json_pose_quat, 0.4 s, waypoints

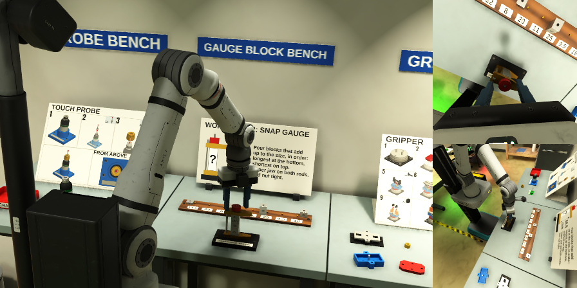R 520 -151 122, 0 0 -100, 55 -83 0, 50. Camera -891 -437 847, 91 23 -35, 25 -97 3
{"arm": {"position": [0.520, -0.151, 0.122], "rotation": [0.001, -0.957, -0.289, 0.000], "gripper": 0.050}}

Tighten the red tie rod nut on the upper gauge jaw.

{"arm": {"position": [0.520, -0.151, 0.165], "rotation": [0.000, -0.957, -0.290, 0.000]}}
